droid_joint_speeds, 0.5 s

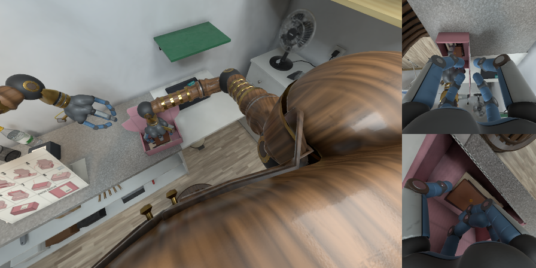R joints 29 67 -105 104 64 -82 -4, 570 -11 57, 0 0 -100, 10 100 0, 110, tips 0 -62 179, -16 0 145, 0 67 179, 26 0 112. L joints 53 92 -101 102 110 -62 -99, 675 173 270, -4 -43 -90, 77 56 -30, 36, tips 0 28 179, 28 0 179, 0 -28 179, -27 0 179. Torso joints 524. Base. Camera 95 -31 849, 40 -24 -88, -51 -86 0

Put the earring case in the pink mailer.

[0.45, 0.18, 0.00, 0.39, 0.13, -0.08, -0.11, 0.44, 0.000, 0.000, 0.000, 0.000, 0.000, 0.000, 0.000, 0.000, 0.000, 0.000, 0.000, 0.000, 0.00, 0.00, 0.00, 0.00, 0.00, 0.00, 0.00, 0.82, 0.000, 0.000, 0.000, 0.000, 0.000, 0.000, 0.000, 0.000, 0.000, 0.000, 0.000, 0.000, -0.002, 0.000, 0.000, 0.000]
